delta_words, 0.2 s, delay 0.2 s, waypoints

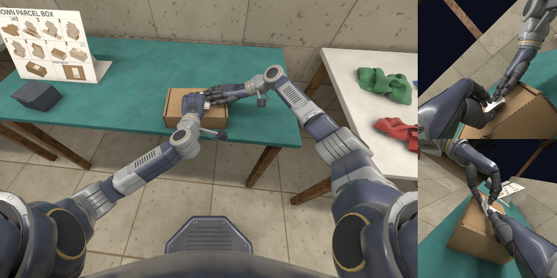R 63 548 496, -27 96 2, -94 -27 21, 30, tips 56 104 74, 27 144 97, 5 154 102, -18 145 97, -40 123 85. L -33 483 451, 3 76 65, -9 65 -76, 14, tips 15 -31 124, 21 -60 126, 4 -59 125, -12 -60 122, -27 -62 109. Base. Head 0 58. Camera 1367, 0 85 53, 100 0 0

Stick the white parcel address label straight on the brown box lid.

R right 1 down 2 near 1 tipright 1 close 1t500500501i500499501m500498503r500499501l500500500 L right 1 up 3 away 5 tipnear 9 ccw 1 open 1t500499500i500500500m500500500r500500500l500499500 B500500500 E499500
